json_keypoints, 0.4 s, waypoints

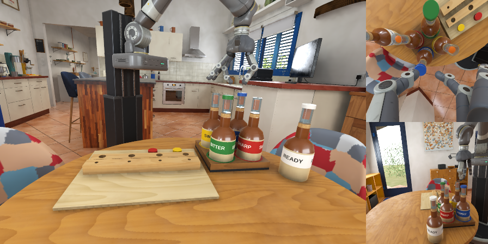R 647 64 338, 5 1 -100, -98 -18 -5, 38, tips 0 -31 176, 30 120 161, 0 30 177, -30 118 162. Camera 936 -707 348, -58 77 -26, 79 61 5
{"arm": {"points": [641.9, 63.5, 458.0, 675.7, 69.5, 339.4, 619.0, 59.4, 336.8], "thumb": [0.0, -30.6, 175.6], "index": [30.3, 120.1, 161.1], "middle": [0.0, 30.3, 177.5], "ring": [-30.3, 118.3, 162.3]}}

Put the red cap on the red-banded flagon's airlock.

{"arm": {"points": [559.2, -38.8, 465.4, 602.8, -28.9, 346.8, 523.1, -46.7, 344.2], "thumb": [0.0, -43.2, 175.2], "index": [30.3, 125.1, 156.9], "middle": [0.0, 41.6, 177.9], "ring": [-30.3, 124.2, 156.4]}}
